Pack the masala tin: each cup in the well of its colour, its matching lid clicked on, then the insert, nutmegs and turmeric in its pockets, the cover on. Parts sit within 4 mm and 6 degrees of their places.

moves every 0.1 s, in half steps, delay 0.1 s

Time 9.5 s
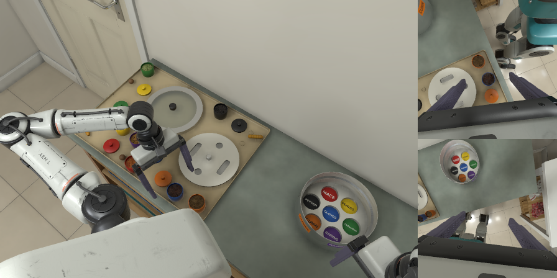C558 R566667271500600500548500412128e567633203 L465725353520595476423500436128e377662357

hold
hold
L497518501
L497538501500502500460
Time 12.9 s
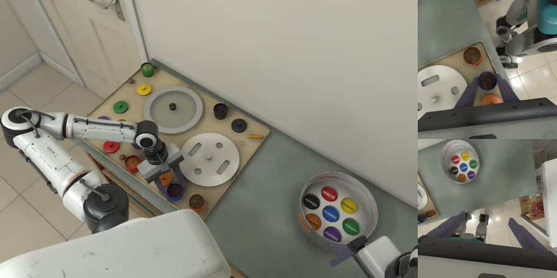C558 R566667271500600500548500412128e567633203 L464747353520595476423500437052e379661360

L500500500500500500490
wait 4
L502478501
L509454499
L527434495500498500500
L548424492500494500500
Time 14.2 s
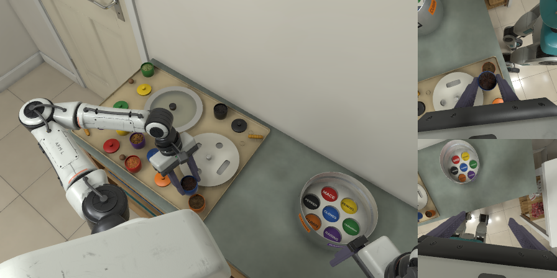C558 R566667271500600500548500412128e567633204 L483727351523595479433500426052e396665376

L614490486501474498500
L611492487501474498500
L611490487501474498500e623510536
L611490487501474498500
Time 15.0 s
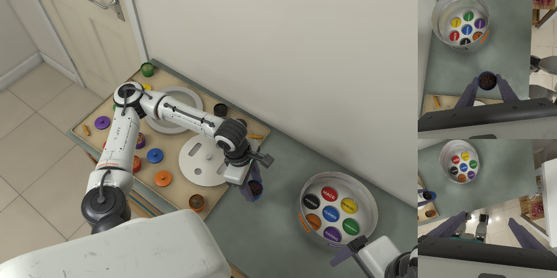C558 R566667271500600500548500412128e567633204 L535722345529595489468499405052e450670388

L611490487501474498500
L610490489501474498500e599486468
L610492489501472498500
L610494489501470498500
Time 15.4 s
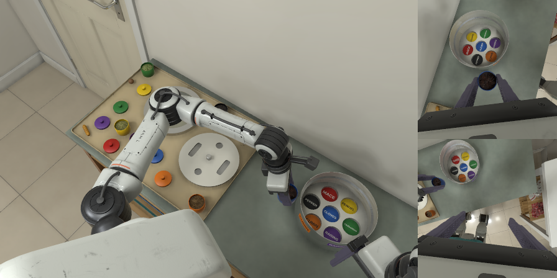C558 R566667271500600500548500412128e567634204 L560720342530595496487500401052e474668380

L606496490501468498500
L599496491501466496500
L587500493501478496500
L574504495501492498500
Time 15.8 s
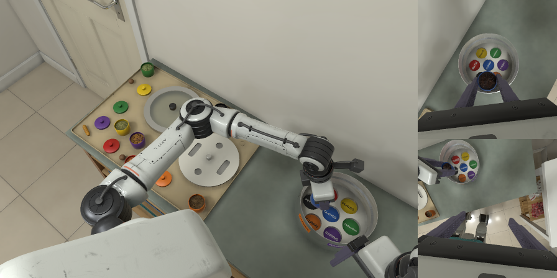C558 R566667270500600500548500412128e567633204 L581720339531595502509500400052e492667367

L552508498
L530510500
L514508503
L506504502
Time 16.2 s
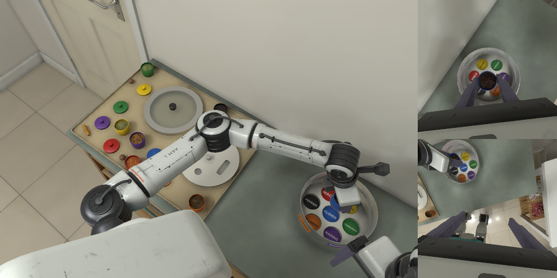C558 R566667271500600500548500412128e567634204 L589721339531595503509500400052e498667362

hold
hold
hold
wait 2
L500516500
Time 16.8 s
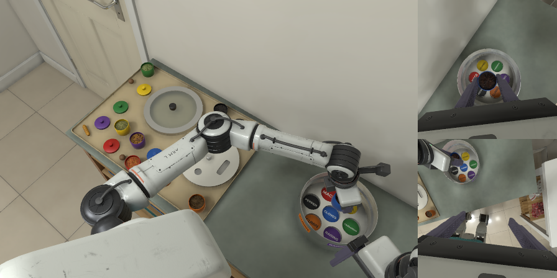C558 R566667271500600500548500412128e567634204 L589722339531595503509500400052e498668362

L500538500
L500560500e497522503
L500570500
L500568500
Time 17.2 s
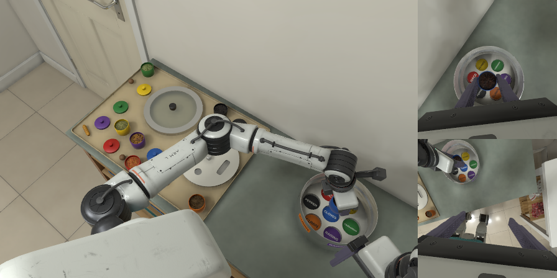C558 R566667271500600500548500412128e567633203 L589733339531595503509500400052e498672362

L499562497
L500546500
L500532500
L500524500
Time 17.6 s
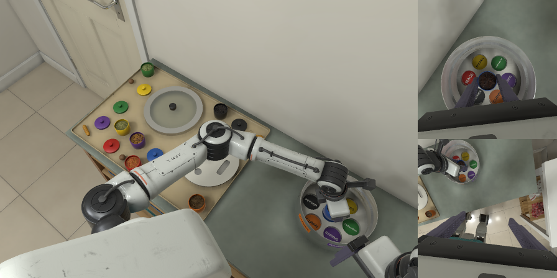C558 R566667271500600500548500412128e567633203 L589744339531595503509500400052e497678361

L500520500
L500512500
L500502500
hold
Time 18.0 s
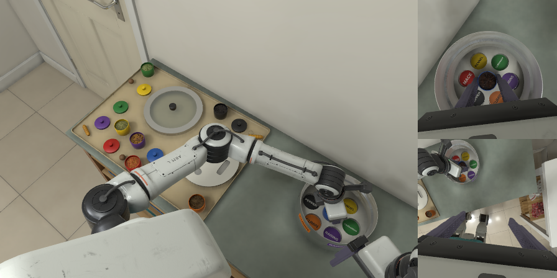C558 R566667271500600500548500412128e567633203 L589747339531595503509500400052e497679361

hold
hold
L500500500500500500514
L500500500500500500506
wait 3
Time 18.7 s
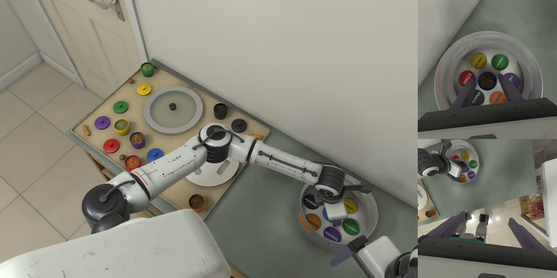C558 R566667271500600500548500412128e567633203 L589747339531595503509500400062e497679361

hold
hold
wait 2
L498480499
L494458500
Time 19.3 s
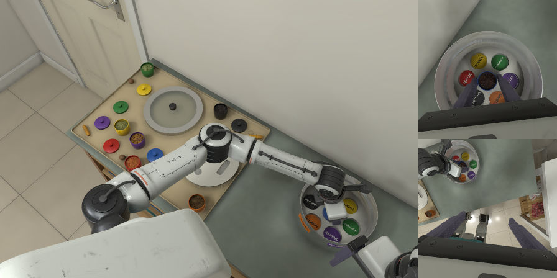C558 R566667271500600500548500412128e567633203 L589747339531595503509500400058e497679361

L480434503
L465426502500500500509e479462529
L447432504500506500500e467462539
L433450503499514502500
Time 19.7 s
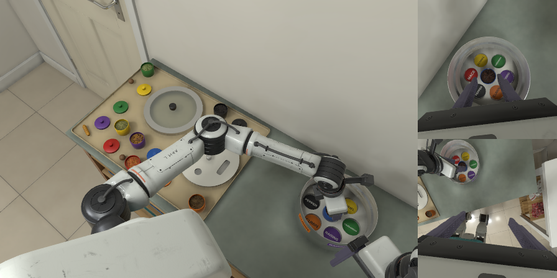C558 R566667271500600500548500412128e567633203 L582730339532595503507500400058e492671368

L430470504501524504500
L431484503501532504500
L427494501500536506500
L422500504500536506500
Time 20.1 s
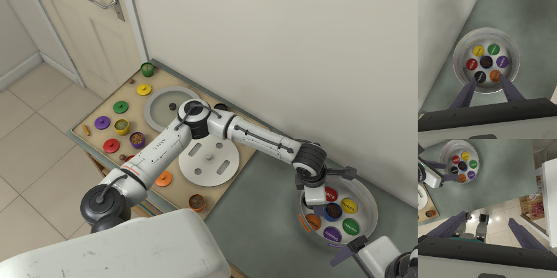C558 R566667271500600500548500412128e567633203 L566726339530595496486501401067e480670377

L415506505501536504500
L407510504501536504500
L401514504501536504500e425504530
L396520505502536505500e420500528
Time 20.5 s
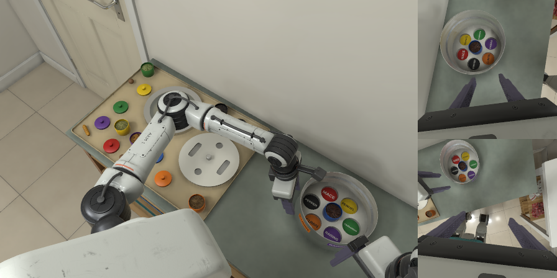C558 R566667271500600500548500412128e567633203 L546727340526596490460501409067e464672384

L396522505502536505500
L395522507500536506500
L394522506500536506500
L394522506502536505500
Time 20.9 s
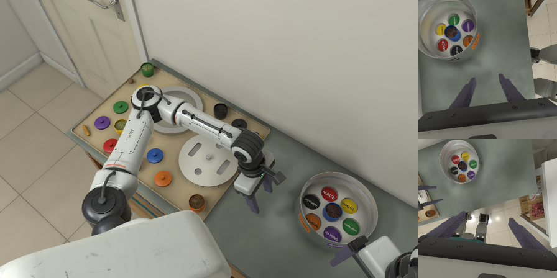C558 R566667271500600500548500412128e567634204 L523732341519597485436500423067e445673388

L395520507503536503500
L395520507503536503500
L395520507502536505500e409486488
L400520506502534505500
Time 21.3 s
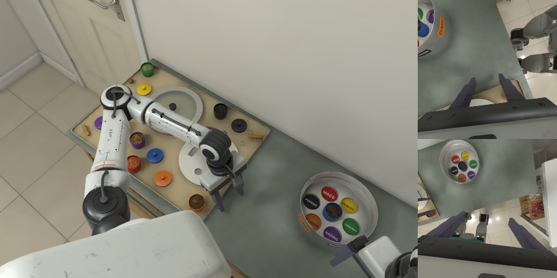C558 R566667271500600500548500412128e567634204 L500736343513598482418501443067e423671387

L414518507501530503500
L430514506501524503500
L449510505501518503500
L468506501501512503500
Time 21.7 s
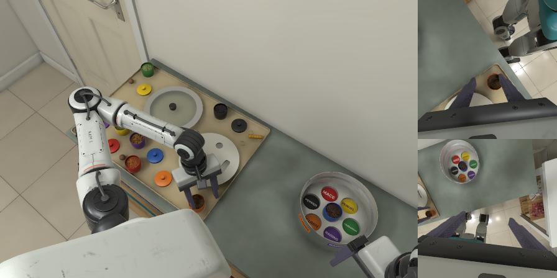C558 R566667271500600500548500412128e567633203 L485739344509598481409501458067e408668382

L485504501
hold
L500500500
hold
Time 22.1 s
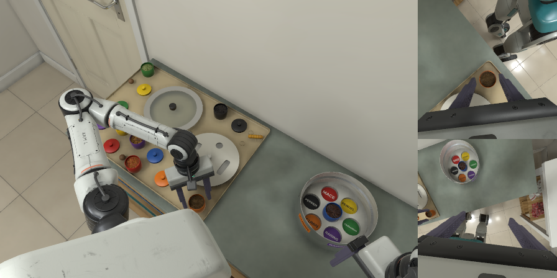C558 R566667271500600500548500412128e567633203 L482740343508598481408500462067e407668381

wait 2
L499502502
L500506500
L498510499
L500512500
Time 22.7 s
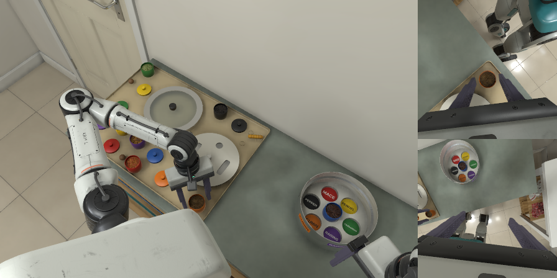C558 R566667271500600500548500412128e567633203 L482741344508598481408500462067e407668381

L500512500
L500512500
L500512500
L500512500
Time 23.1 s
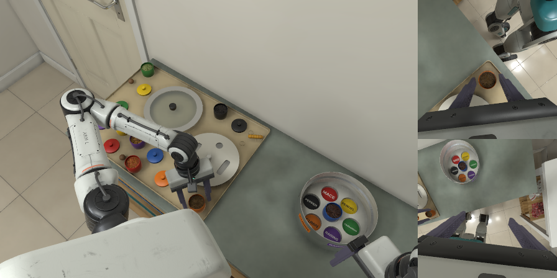C558 R566667271500600500548500412128e567633203 L482744344508598481408500462067e407669382

L500510500
L500510500
L500512500
L498510499
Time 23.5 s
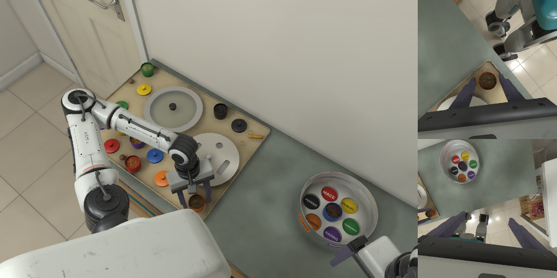C558 R566667271500600500548500412128e567633203 L482746344508598481408500462067e407669382

hold
L500502500
L502500501500500500460
L500500500500500500460
L500500500500500500460
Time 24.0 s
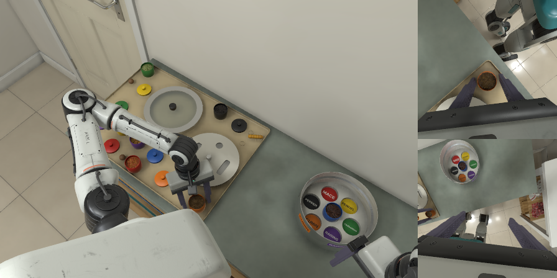C558 R566667271500600500548500412128e567633203 L482747344507598481408500462067e407669382

L500500500500500500460
L500500500500500500490
L500500500500500500490
L500500500500500500490
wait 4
L504480499
L511458498
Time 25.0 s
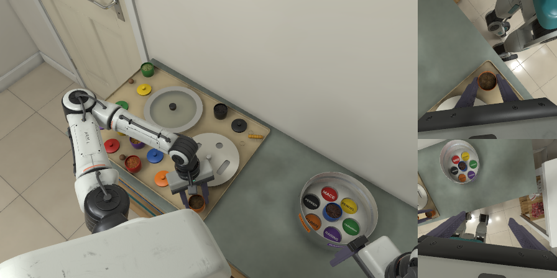C558 R566667271500600500548500412128e567633203 L482746343507598481408500462052e407669382

L532440495
L552434491500498500500
L559446490500488500500
L557464491500478500500
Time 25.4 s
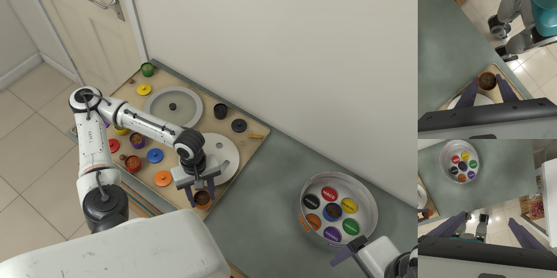C558 R566667271500600500548500412128e567633203 L491733342508598482408500460052e418670386

L554476492500470500500
L551480493500466500500e549496511
L553484494501464498500e553492506
L558484493501462498500
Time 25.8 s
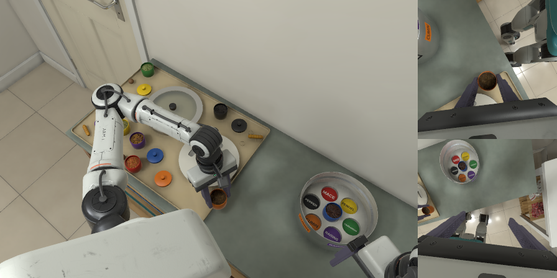C558 R566667271500600500548500412128e567633204 L504728341512598485422500437052e431670388

L560486492498462499500
L565488492498464499500
L567490490501464498500
L572490490501464498500
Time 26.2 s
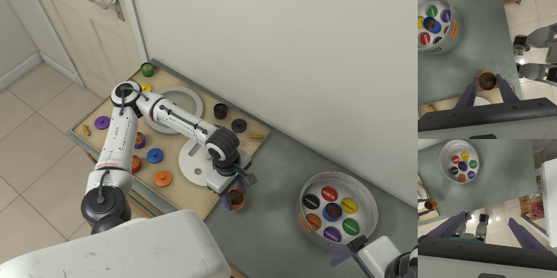C558 R566667271500600500548500412128e567633204 L516725339515598488440499420052e446669388

L574492489501464498500
L576492489501464498500
L576492491501464498500
L574492491500464500500
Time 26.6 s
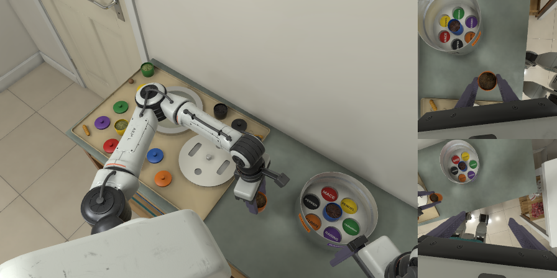C558 R566667271500600500548500412128e567633204 L532723337518598493465500406052e462669385

L569494491500462500500
L565496492501462498500e553488477
L562496493499464497500
L558494493499464497500
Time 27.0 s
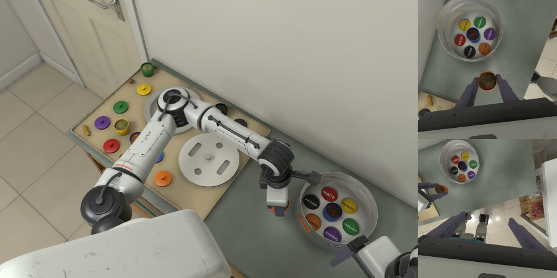C558 R566667271500600500548500412128e567633204 L549722335519598499496500400052e476667379

L553496494501464498500
L550496492501464498500
L547498494501466498500
L544498495500468500500
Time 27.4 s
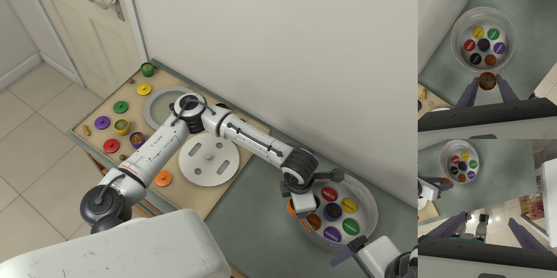C558 R566667271500600500548500412128e567633203 L560722334519598505524500403052e486666373

L551500493500480500500
L559502490
L548506492
L529508496
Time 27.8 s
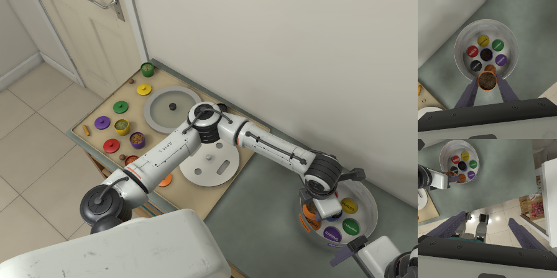C558 R566667270500600500548500412128e567633204 L572722332518598506532500405052e495666365

L513506498
L504504499
hold
L500500500
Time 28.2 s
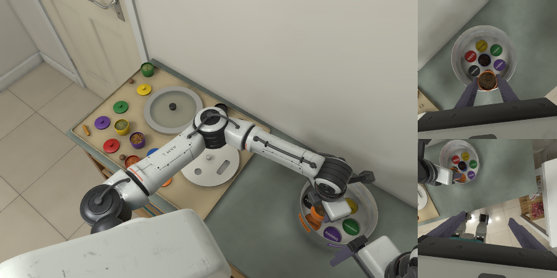C558 R566667271500600500548500412128e567633203 L574723332519598506532500405052e496666364

hold
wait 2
L501516498
L501536498
L500556500e497520503
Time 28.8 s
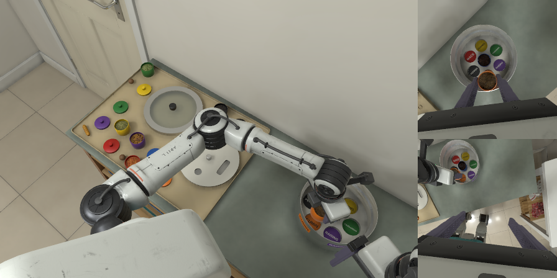C558 R566667271500600500548500412128e567633203 L574727332519598506532500405052e496668364

L500566500
L498566499
L500556500
L500542500
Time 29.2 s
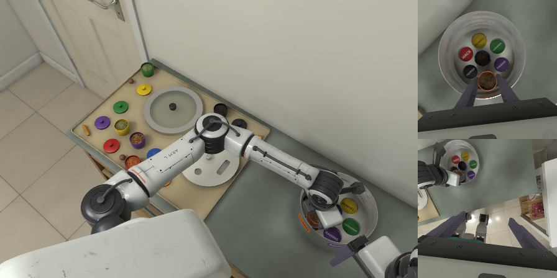C558 R566667271500600500548500412128e567633203 L574741332519598507532500405052e496674364

L500530500
L500522500
L500518500
L500510500
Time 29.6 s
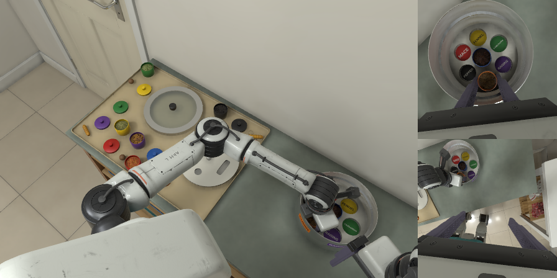C558 R566667271500600500548500412128e567633203 L574747332519598506532500405052e495677364

hold
L500500500
hold
hold
L500500500500500500515
L500500500500500500507
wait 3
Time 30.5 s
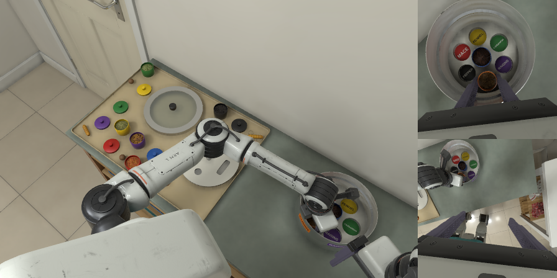C558 R566667271500600500548500412128e567633204 L574747332519598506532500405059e495677364

hold
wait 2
L500478500
L497454501
L495428507
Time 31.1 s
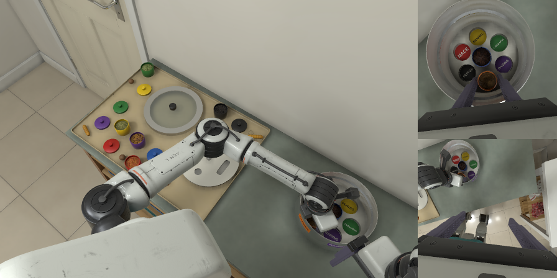C558 R566667271500600500548500412128e567633204 L573742332519598506532500405059e495675364

L489414517500500500509e488454517
L473418539499498502500e475454529
L459434562499494504500e461468537
L449464577499494504500e445484546
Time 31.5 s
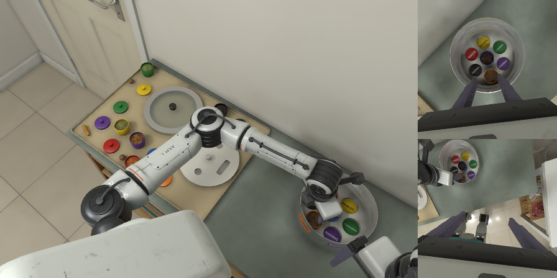C558 R566667271500600500548500412128e567633203 L568725340518598506534500406059e489667370

L441492585498494506500e438500548
L440508589498492506500e432508546
L440516589499492504500e434508542
L440518589501494504500e432506535
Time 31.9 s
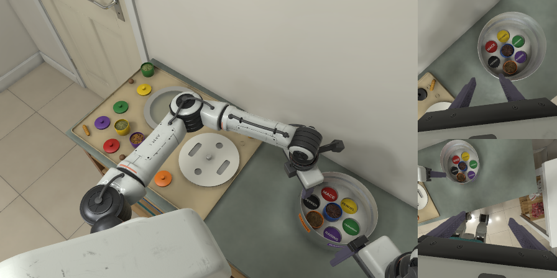C558 R566667271500600500548500412128e567633203 L556725357515599506538499408068e474667380

L440516589500494506500e431504530
L438516588498494506500
L440518589499494504500
L440518589499494504500
